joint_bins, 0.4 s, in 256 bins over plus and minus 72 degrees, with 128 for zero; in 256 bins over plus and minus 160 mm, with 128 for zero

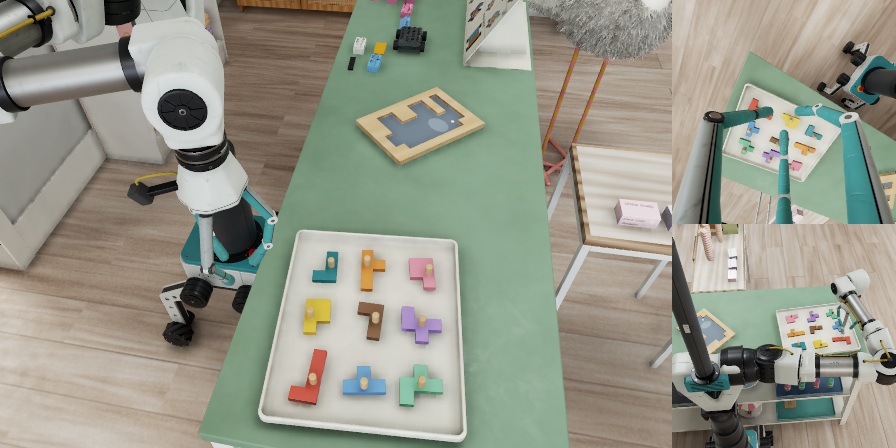R joints 72 105 -64 123 98 -94 -71, 325 -567 1072, 0 0 -100, 0 100 0, 38, tips 0 -25 199, 22 13 199, -22 13 199. Torso joints 412. Base. Camera 573 -977 1660, -15 65 -75, 98 19 -3

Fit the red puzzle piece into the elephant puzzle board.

126 126 126 125 126 131 127 55 128 128 128 128 128 128 128 128 128 128 128 128 128
